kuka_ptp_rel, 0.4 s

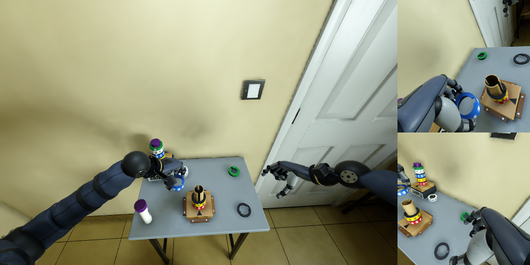R joints 35 90 -59 120 100 -26 14, 423 -288 185, -10 49 -87, 98 21 0, 51, tips 15 2 124, 15 91 126, 6 44 75, -10 41 66, -22 39 59. L joints 39 35 -50 119 43 -76 27, 468 60 161, -5 -7 -100, -81 59 0, 35, tips 15 -12 124, 15 -81 126, 6 -45 63, -10 -43 56, -22 -41 51. Torso joints 744. Base. Camera 135 -5 685, 76 -4 -64, -6 -100 0

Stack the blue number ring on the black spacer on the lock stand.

R: PTP_REL {A1 0.00, A2 0.00, A3 -0.01, A4 -0.03, A5 0.06, A6 0.00, A7 -0.06}
R: GRIP(50.0)
L: PTP_REL {A1 4.84, A2 -1.94, A3 -1.80, A4 -3.74, A5 12.07, A6 1.40, A7 -15.82}
L: GRIP(20.4)
